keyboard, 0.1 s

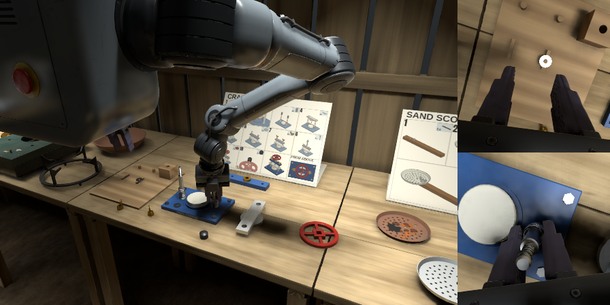R -56 538 853, -1 94 35, 100 0 3, 22. L -369 442 1027, 10 96 28, 95 -1 -33, 42. Base. Camera 595, -1 42 91, 100 2 0

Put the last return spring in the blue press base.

R> f1 s1 x22
